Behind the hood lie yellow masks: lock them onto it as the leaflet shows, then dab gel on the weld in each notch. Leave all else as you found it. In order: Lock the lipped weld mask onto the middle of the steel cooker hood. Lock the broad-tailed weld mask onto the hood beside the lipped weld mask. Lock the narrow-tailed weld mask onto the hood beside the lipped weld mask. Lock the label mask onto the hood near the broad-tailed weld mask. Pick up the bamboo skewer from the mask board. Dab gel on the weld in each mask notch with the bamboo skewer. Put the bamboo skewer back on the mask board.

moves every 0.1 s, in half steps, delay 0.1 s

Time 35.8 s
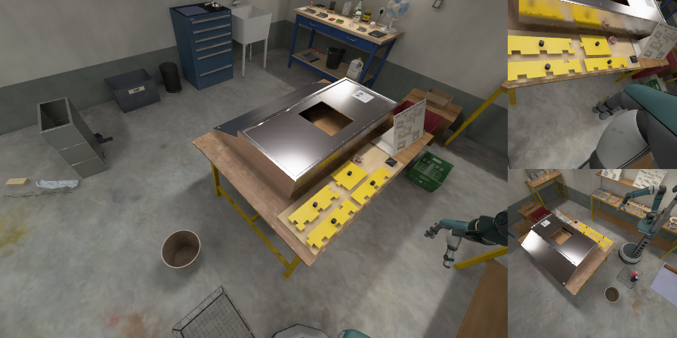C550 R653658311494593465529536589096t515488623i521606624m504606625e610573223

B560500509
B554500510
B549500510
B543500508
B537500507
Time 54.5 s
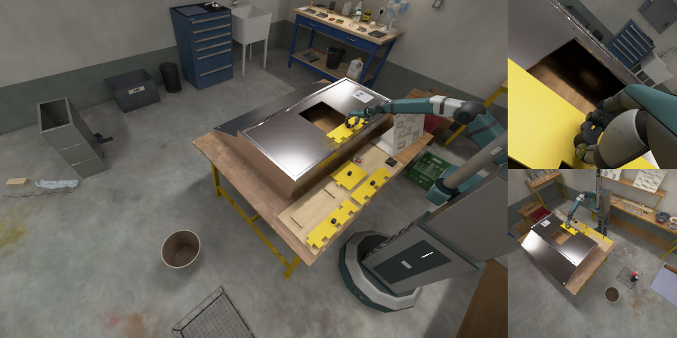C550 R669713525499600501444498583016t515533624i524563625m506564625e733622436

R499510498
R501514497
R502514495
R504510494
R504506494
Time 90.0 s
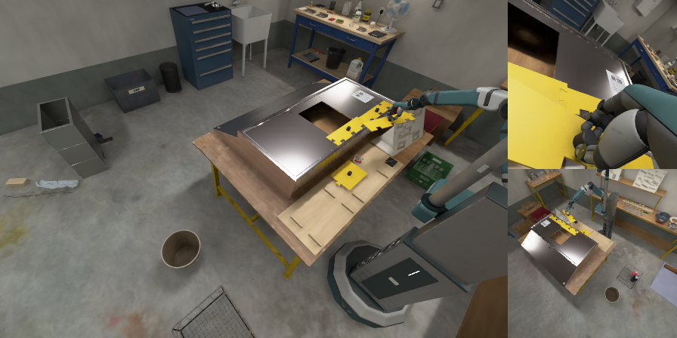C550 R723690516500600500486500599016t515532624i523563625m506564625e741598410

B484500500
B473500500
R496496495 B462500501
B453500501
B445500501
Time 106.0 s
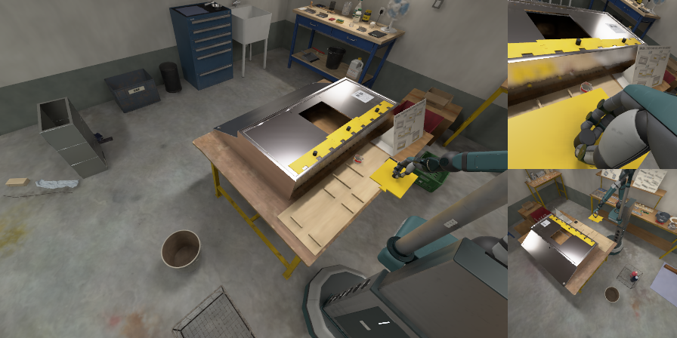C550 R680686404470595497536514592016t515532623i524564625m506564625e692573313

B538500506
B543500507
B547500508
B551500508
B554501509
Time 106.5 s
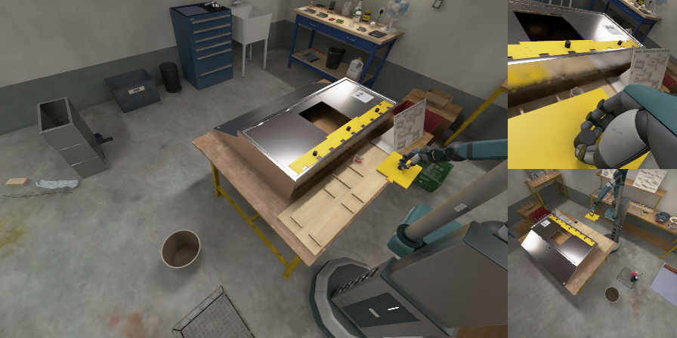C550 R693686418470595496534514593016t515532623i524564625m506564625e708573327

B557501509
B561501508
B564500508
B566501509
B569501511
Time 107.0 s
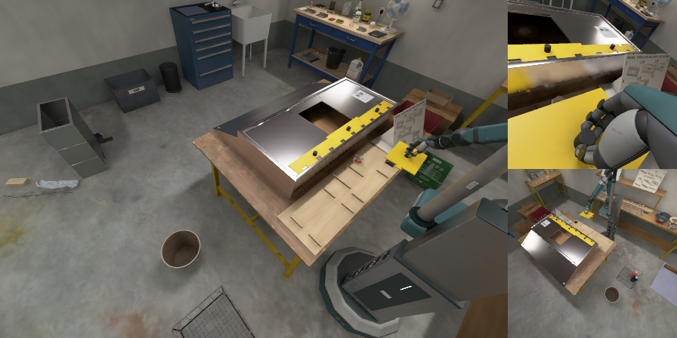C550 R713686439470595495530514594016t515532623i524564625m506564625e730573349

B571501510
B572501510
B574501511
B575501510
B575501510
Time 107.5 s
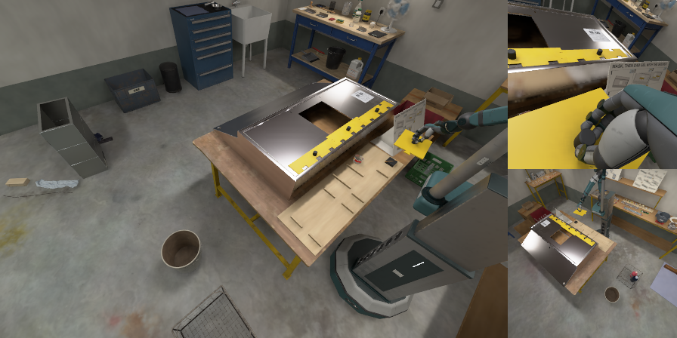C550 R735686466470595494526514595016t515532623i524564625m506564625e756573376

B576501511
B576501511
B576501511
B575501511
B574501511
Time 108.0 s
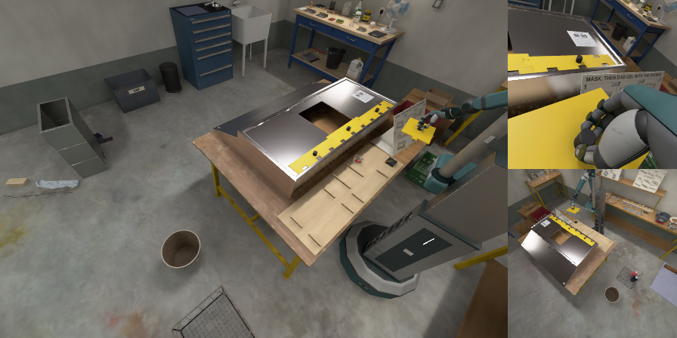C550 R758686496470595493522514596016t515532623i524564625m506564625e783573407

B573501510
B570501510
B569501510
B566500509
B564500508
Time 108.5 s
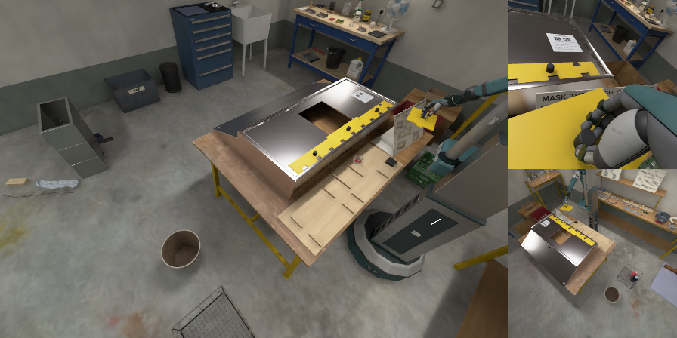C550 R778686524471595492518514597016t515532623i524564625m506564625e807573437

B561501510
B558501510
B555500507
B551500507
B547500508
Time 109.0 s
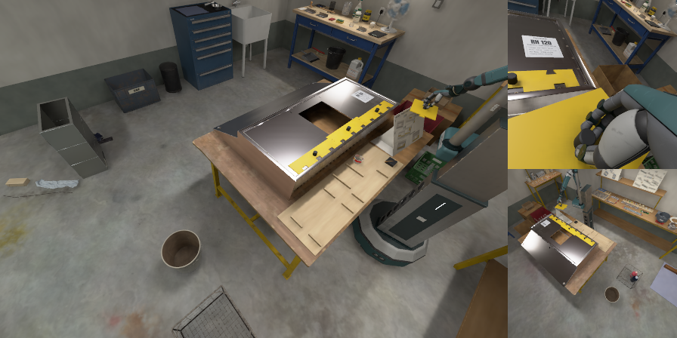C550 R795686549471595491515514598016t515532623i524564625m506564625e826573463

B543500507
B539500506
B534500506
B529500505
B525500504
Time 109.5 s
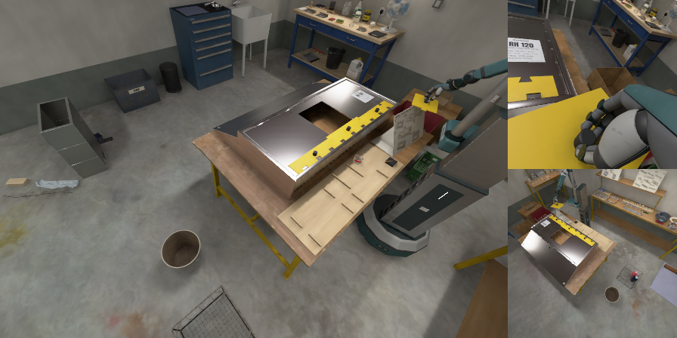C550 R806686567471595490513514598016t515532623i524564625m506564625e839573481

B520500504
B516500503
B510500502
B505500501
hold
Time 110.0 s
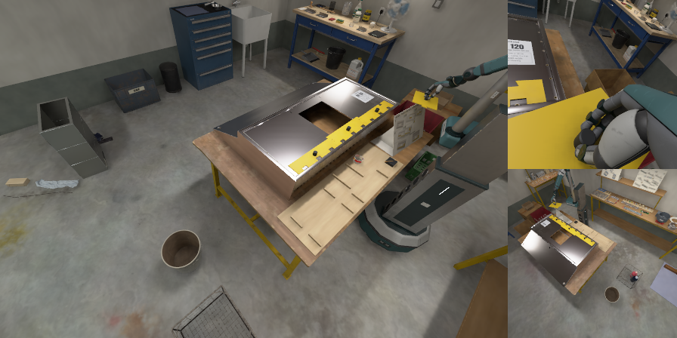C550 R810686575471595490512514598016t515532623i524564625m506564625e845573489

hold
hold
hold
R491498506499494498500
R479498513500488496500
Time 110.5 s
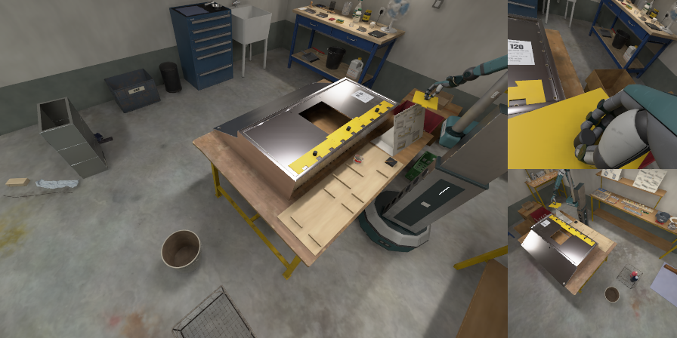C550 R810686575472595489511514598016t515532623i524564625m506564625e845573490

R459500527501476491500
R440500539501466487500
R422498548501458482500
R414498554503452481500
R408500556503450481500
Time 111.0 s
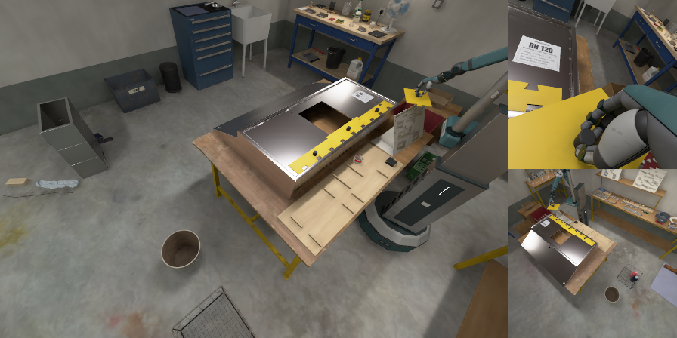C550 R797686584487598484484514598016t515532623i524564625m506564625e840575500

R405502558503450481500
R402504557505450481500
R402508557505450481500t501514496i498491497
R401512559506450483500
R401516559506450483500
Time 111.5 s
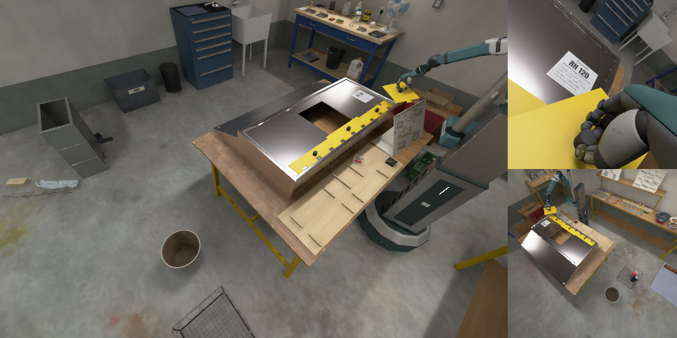C550 R773688600513598487444518581016t515532624i524564625m506563625e826584518

R399522560506450483500
R402526561506452483500
R402530561507452484500
R405530558507454484500
R416536553506458487500
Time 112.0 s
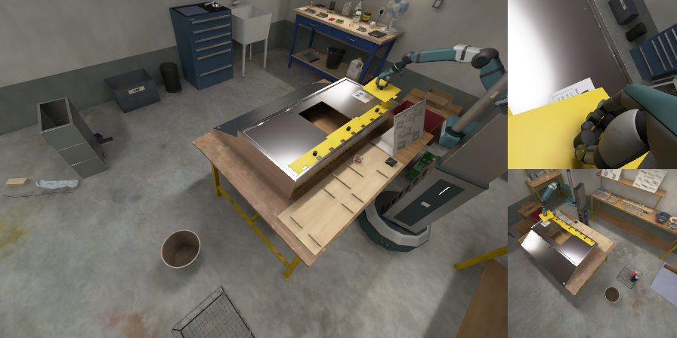C550 R747694617533595502418527550016t515532624i524564625m506563625e808606536

R429542544506466489500
R457544528504478494500
R483544511
R496540501
R500540500
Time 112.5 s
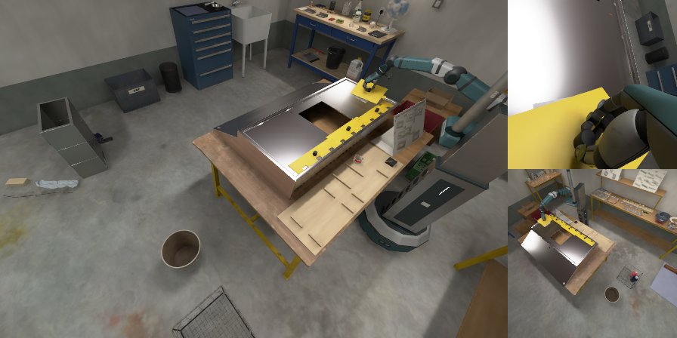C550 R735706626538592512411533532016t515532624i524564625m506563625e797634545

R498540501
R500538500
R502534499
R502526499t501518494i499494499m500493497
R503516501500498500500
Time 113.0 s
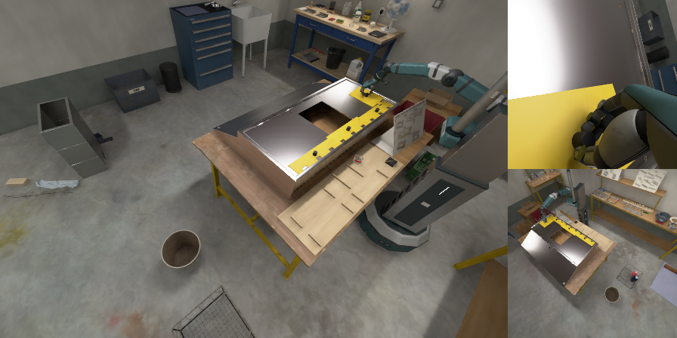C550 R734715625537592512411532533017t515529625i523562624m506561624e796638545

R503508501
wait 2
Rt500510497i499497499m500497499
Rt500501500i500499500m500500501
R505504502499506503500t500498500i500502500m500502500
R507502501500514506500t500499500i500501500
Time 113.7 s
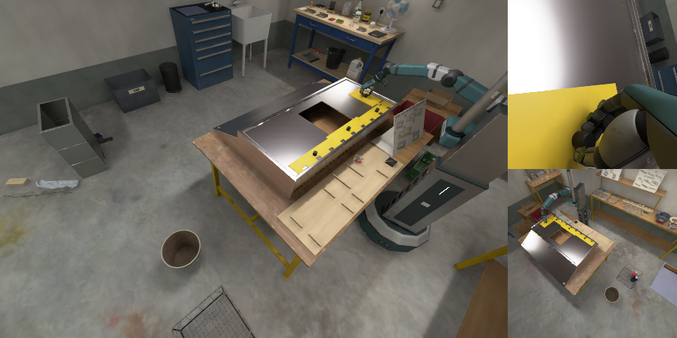C550 R734717625537592513411531533019t514528625i523563624m506562625e796639545

R508500503501526513500t500498499i500503500m500503499
R510498503500538522500t501500500i500502500m500501500
R510496503501548530500t501494500i500510501m500507501
R512494502501552534500i500511501m500508501
R511494500501548534500i500507501
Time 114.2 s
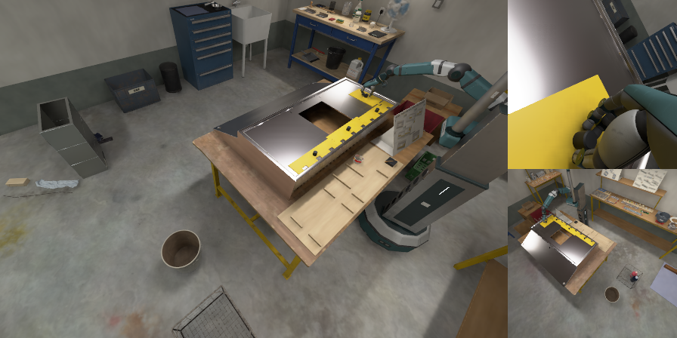C550 R735717626522598503422515560029t515524625i523569625m506567625e798629544

R508496499499540530500i500501500
R504498500498528522500
R504500500499518513500m500501500
R502500499500508506500
hold
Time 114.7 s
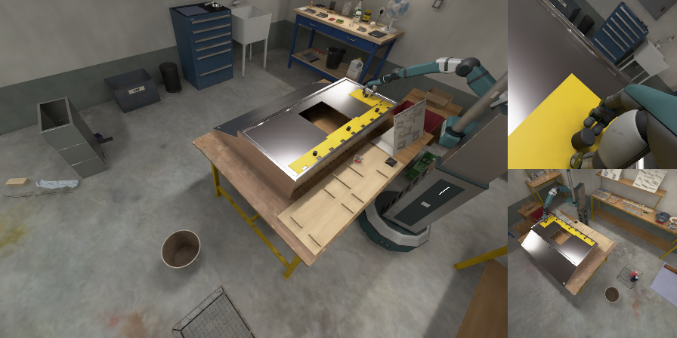C550 R736716625501600499440501580037t515521625i523573625m506572625e802621543

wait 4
R503500501
hold
hold
hold
R499500498
R499502496501500502500t500507500i501495500m500495500
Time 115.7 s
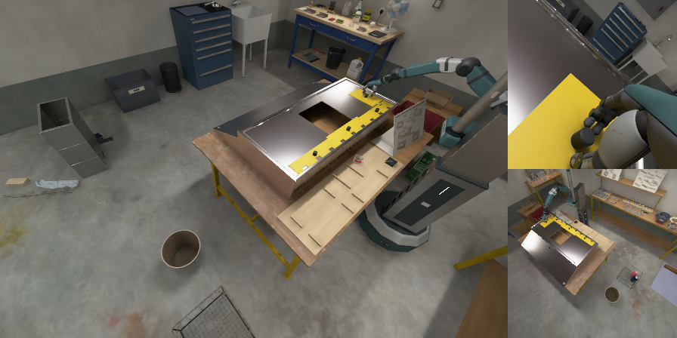C550 R736716626501600500440501580037t515521625i523573625m506573625e802621542

Rt500513500i501489500m500489500
Rt500513500i500489500m500489500
Rt500502499i499500500m500499500
Rt501504498i499500499m500501499
Rt501510496i499497498m500499498
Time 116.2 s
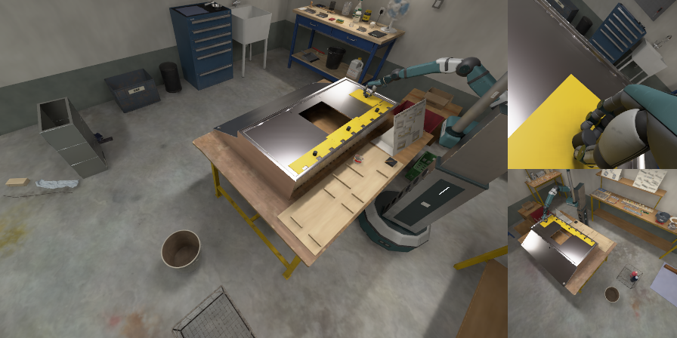C550 R736717625500600500441500580019t515530625i524565626m506564625e802621542

Rt501513496i499494499m500495498
Ri499494498
Rt501512496i499492498m500494498
Rt501513496i499492498m500494498
Ri499492498
Rt502514496m500494498
Ri499491498
R502494499
R501488497
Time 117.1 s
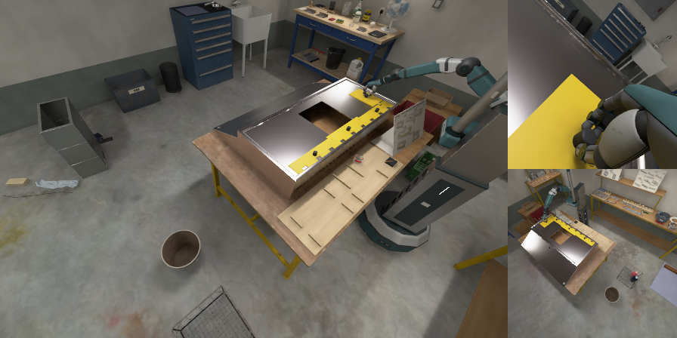C550 R736717625500600500441500580016t515533623i524565625m506564624e802621542

R503486497503498501500
R504488494505496502500
R504492494505498502500
R500494496503498501500
hold
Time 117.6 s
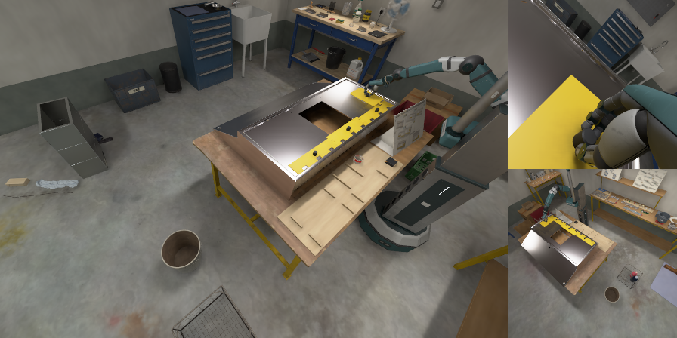C550 R737714624499600503439497579016t515533624i524565625m506563624e803617541

R500498500
hold
R502500499
R503504497503500501500
R505508496505500502500
R503508497
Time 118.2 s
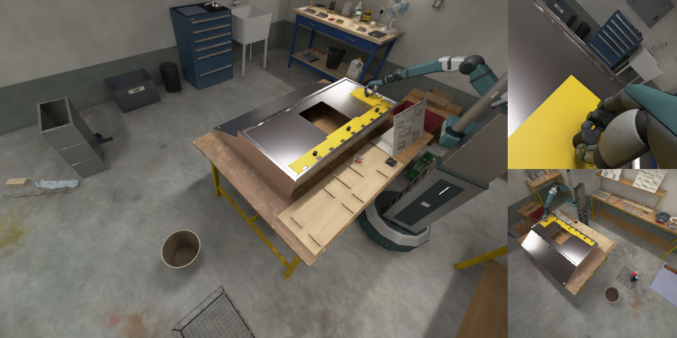C550 R737715624498600505439495579016t515533624i524565625m506563624e803617541

R502506499
R503504501
R503502503499500498500
R503500503
R503498503
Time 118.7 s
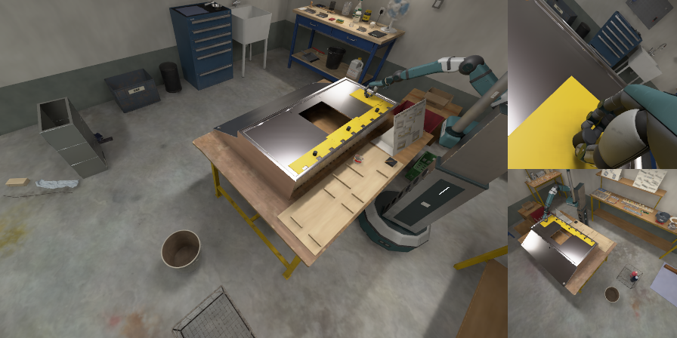C550 R737716624499600505439495579016t516533624i524565625m506564624e803618541

R505498502
R503500503
hold
R498500501
R497500499
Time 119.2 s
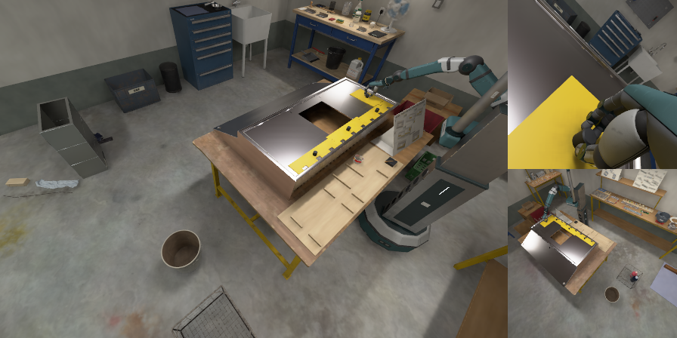C550 R738717625499600505439495579016t516533624i524565625m506564624e803618541

R497500497
R496502495
R499502496
R502504499499500498500
R503506501
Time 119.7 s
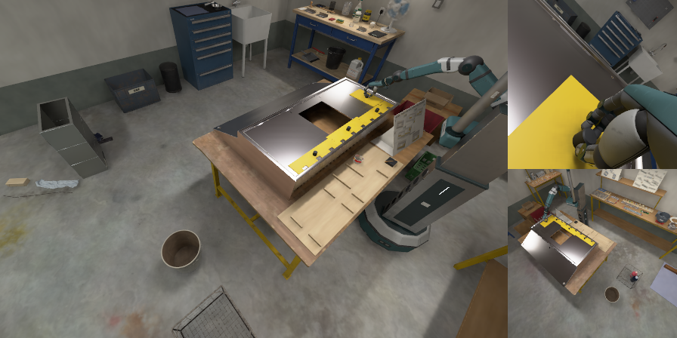C550 R737717624499600505439495579016t516533623i524565625m506564624e803618541

R503506501
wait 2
R502500499
R502494499500500500500
R502492499503500503500
R501490497506498504500
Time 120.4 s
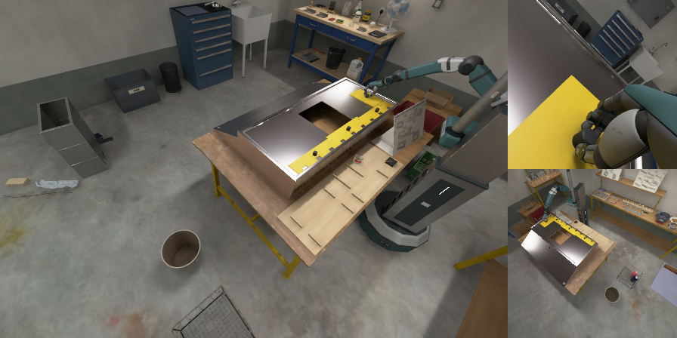C550 R737716624499600505439496579016t516533624i524565625m506564624e803618541

hold
hold
R500500500500500500500
R500498500
hold
R499496496
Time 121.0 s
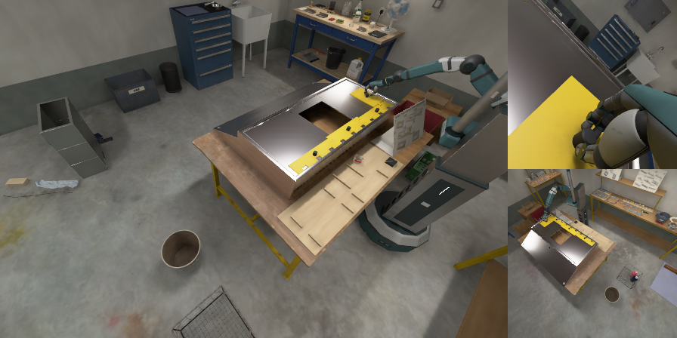C550 R737715624498600507438493578016t516533624i524565625m506564624e803617541

R498496494503498501500
R498500494
R499504498
R503504501
R503502503
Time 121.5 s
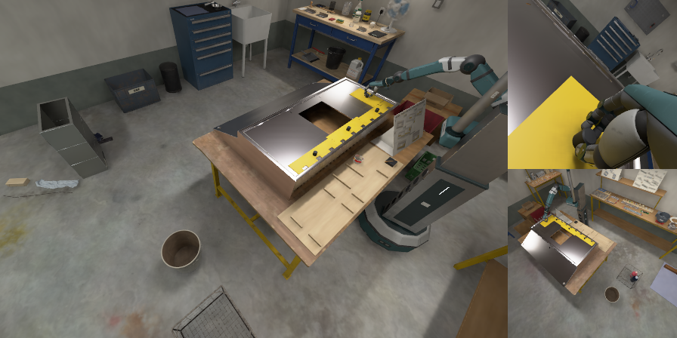C550 R737716624497600508438492578016t516533623i524565625m506564624e803616540

R505500502
R505500502
R503500503500500500500
R503500503
R503498503
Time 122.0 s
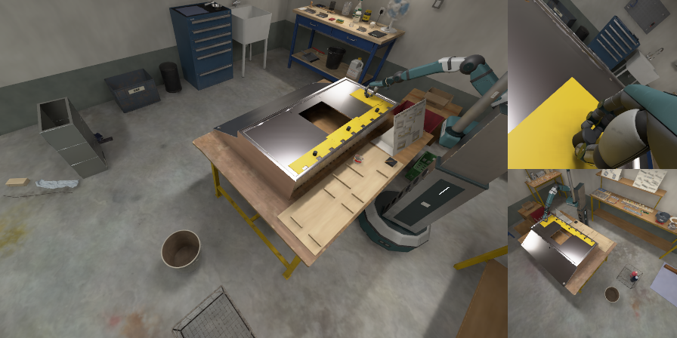C550 R738716624498600508438492578016t516533623i524565625m506564624e803617541

R503498503
R501500504
R501502502499500498500
R498500501t500513496i498490497
R497500497
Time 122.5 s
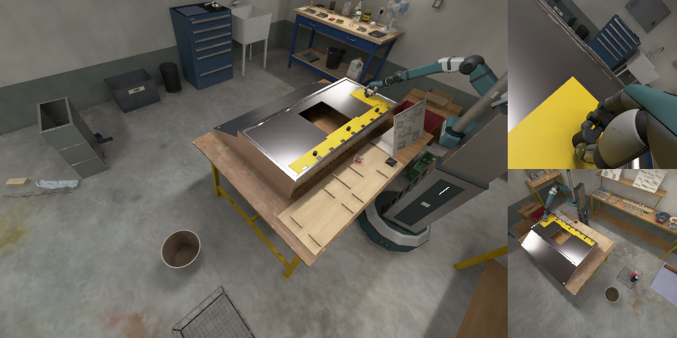C550 R738717625499600508438493578016t516533623i524565625m506564625e803617541

R496500495501500502500
R496500495
R497500497
hold
R502502499499500498500
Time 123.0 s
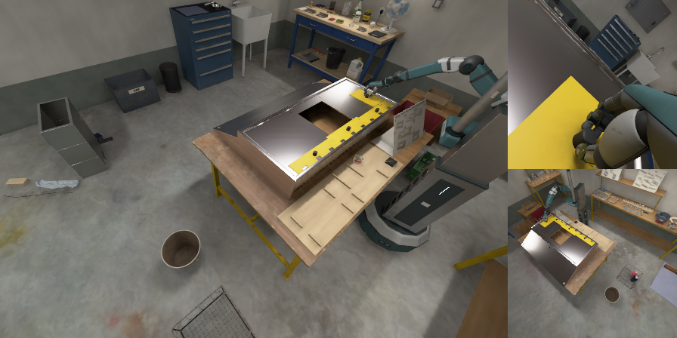C550 R737717624498600508438493578016t515533623i523565625m506564625e803617541

R503504501
R503504501
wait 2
R502498499
R502492499503500501500
R502490499503500503500
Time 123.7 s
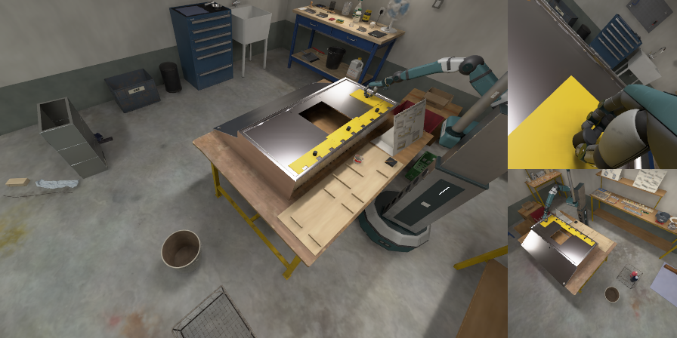C550 R737717624499600507438494578016t515533623i523565625m506564625e803618541

R501492497506500504500
R499496498
hold
R500498500
hold
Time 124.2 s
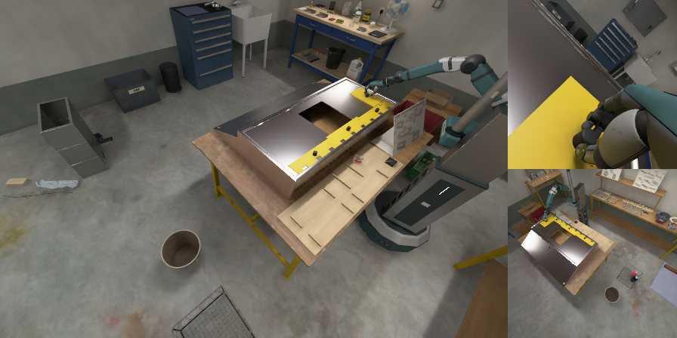C550 R737715624496599510438490578016t515533624i523565625m506564625e803616540

hold
R500498494501502502500
R498496490
R497498493501500502500
R499504498
R503506501
hold
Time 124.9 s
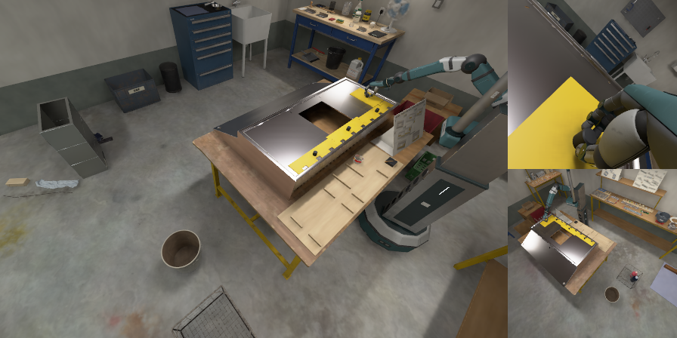C550 R737716623495599510438489578016t515533623i523565625m506564625e803615540

R504500500
R505500502500500500500
R504500505
R504500505
R503498503
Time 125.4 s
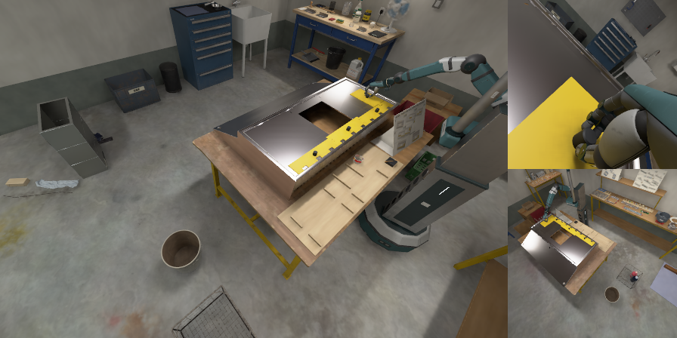C550 R738716624496599510438490578016t515533623i523565625m506564625e803616540

R505498502502500499500
R506500504
hold
R501500504
R501500504500500500500
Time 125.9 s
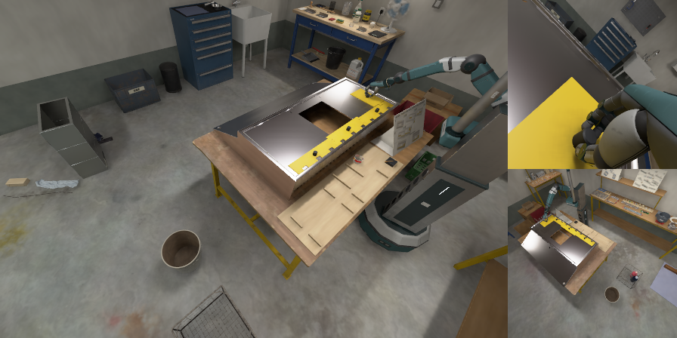C550 R739716625496599510438490578016t515533623i523565625m506564625e804616541

R501500502
R498500501
R496500500
R495502498
R496500495
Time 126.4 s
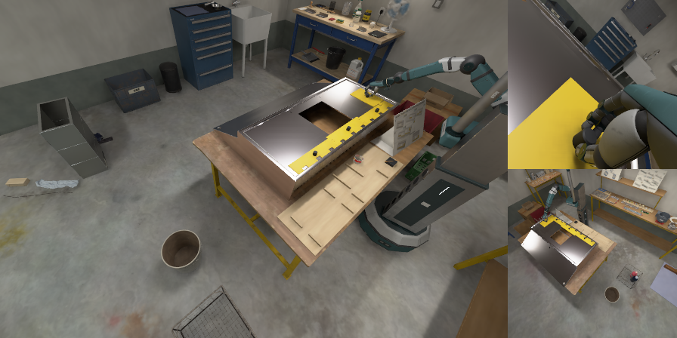C550 R738716625496599510438490578016t515533623i523565625m506564625e804617541

R496500495
R496500495500500500500
R496500495
R497502497
R499502498t502512496i499489496m500493497
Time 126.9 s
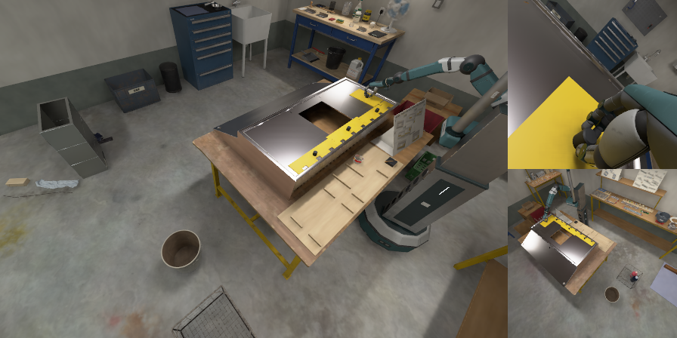C550 R737717624496599509438490578016t515533623i523565625m506564625e803617541

R502502499500500500500
R504502500
hold
hold
R502500499498500501500
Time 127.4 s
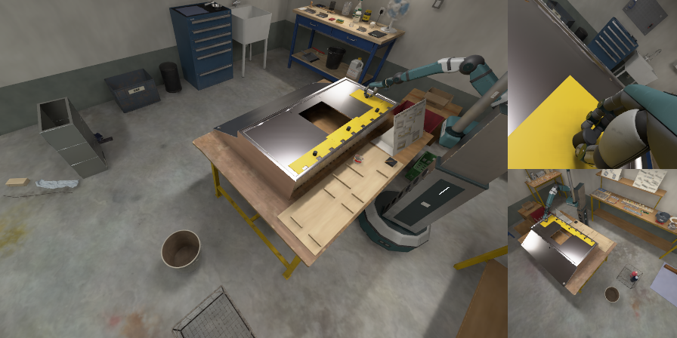C550 R737717624497600509438491578016t515533623i524565625m507564624e803617541

hold
R502500499500500500500
Rt502509498i499493498m499495498
Rt501503499i500497499m500498499
R500500500t500499500i500501500m500501500
Rt500497500i500503500m501503500
Rt500497500m500503500
Ri500502500
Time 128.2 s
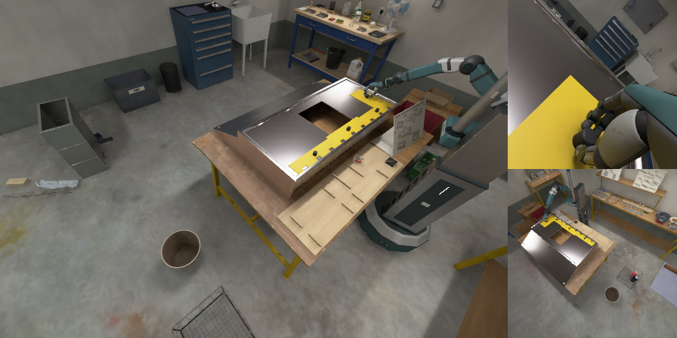C550 R738717624497600509438491578020t515531624i524567625m506565625e803617541

Rt500498500i499500500
Rt500497500m500501500
R500498500t500495500i500502500m500503500
R500484500t500495501
R500466500t500492501i500507501m500507501
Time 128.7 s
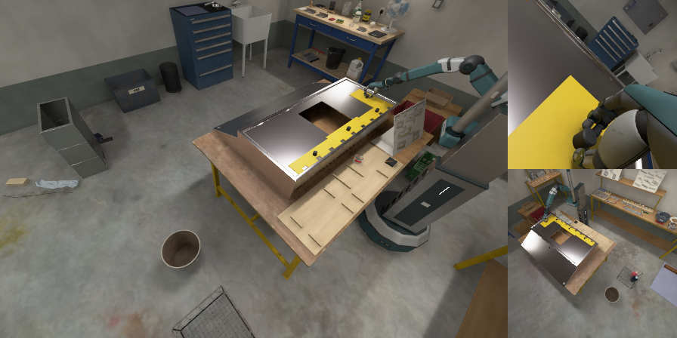C550 R737717624497600509438491578028t515526624i524569625m506569625e803617541

R502440499
R502424499t500494500i500505500m500506500
R502432499t500496500i500504500
R500454500
R498478501m500501500
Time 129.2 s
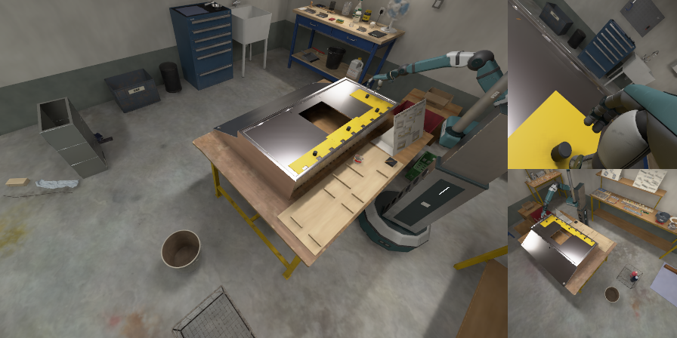C550 R738702624497600509438491578044t515517624i524576626m506576625e806610537

R500494500
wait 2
Rt500499500i500501500
Rt500493501i498508501m499491497
Rt500483501i495518501m498475480
Rt500477500i494521500m499468460
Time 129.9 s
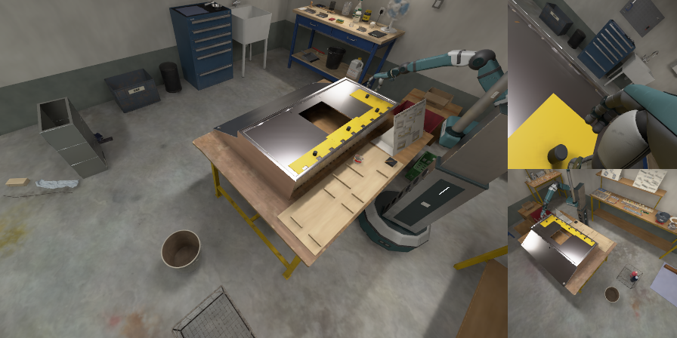C550 R738700624497600509438491578049t515513625i523583627m506571623e806608537

Rt500478498i494518497m501479460
Ri496511497m501491474
Rm501499488
Rm500499494
Rm500500496
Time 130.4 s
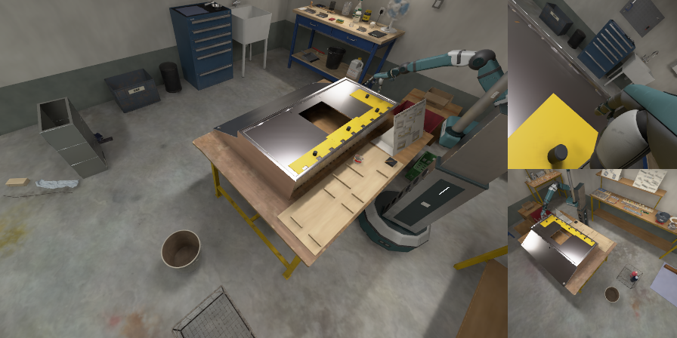C550 R738700624497600509438491578071t515488623i516606624m506544577e806608537

R505496496t500505501i499496501
R514490492497502499500
R533476485495504498500t501514501i500489501
R556464473493508499500t500513498i500486497
R576454463490510497500t500512495i500487495
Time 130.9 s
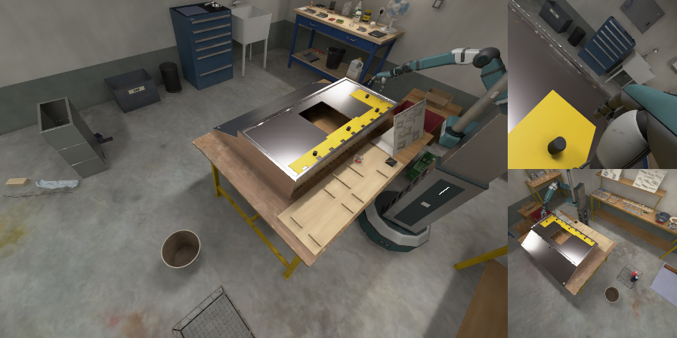C550 R742697622498600507440493580056t515498625i515596625m506543574e808605535

R592452455490512496500t500510488i500486484
R603458450490514497500t501511485i501488485
R612472446493514499500t501511487i501490489
R619486442495514498500t501513493i501491497
R624498439497514497500t501510497i502488499
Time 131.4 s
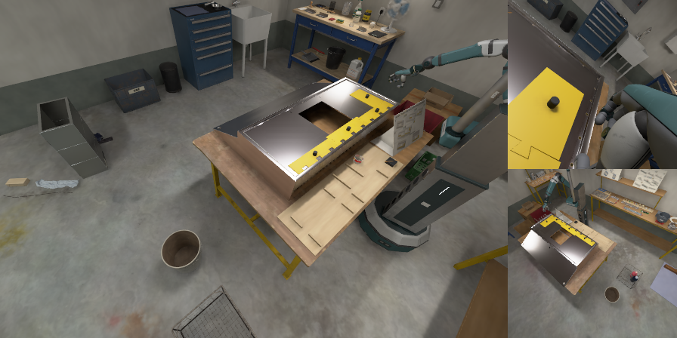C550 R768687608499600501450499587027t516517608i516575608m506543574e822588523

R625504441497516499500t501511499i501488500
R625506441499518498500i501495500
R620506443499518498500i500496500
R605506451497518499500t500503500i500499500
R581504465497514499500t500496499i501496498m500500499
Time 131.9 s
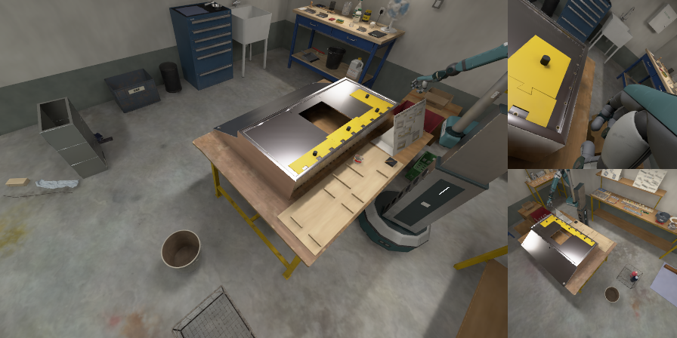C550 R800688593499600500464499593008t517530606i518563608m506543574e837577507

R554504478499510498500t500499500i500499500m500501500
R532502489t500500499i500498499
R516500496t501506498i501495498m500500498
Rt500501500i500499500m500500501
Rt500503499i500497499m500500499
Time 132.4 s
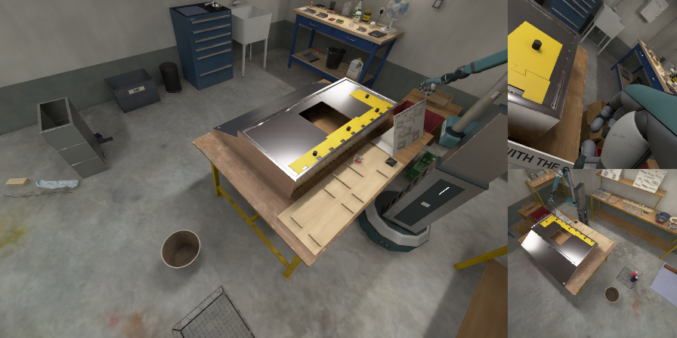C550 R809688588500600500470500595005t518532605i519559606m506544573e841575501

Rt500500501i499503501m500500502
Rm500500501 B498500500
Rt500500501 B492500499
Rt500500501i500501501 B484500498
B474500498
